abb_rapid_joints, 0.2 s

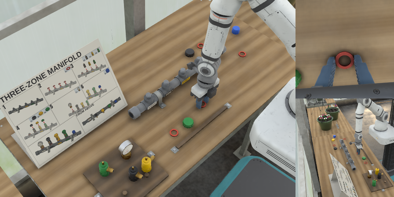R joints -18 45 132 2 4 22, 407 114 15, -1 0 -100, -10 -99 0, 32. Torso joints 590. Base. Camera -47 947 1228, 41 -46 -79, -75 -67 0
MoveAbsJ [-18.1,44.8,132.1,1.9,3.5,22.0], vmax, fine, tool0;
g_MoveTo 32.3;
Set_torso [589.9];
Set_base [0.0,0.0,0.0];

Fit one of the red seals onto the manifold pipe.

MoveAbsJ [-17.7,40.2,132.7,0.9,7.5,22.5], vmax, fine, tool0;
g_MoveTo 22.5;
Set_base [-0.2,0.0,0.0];
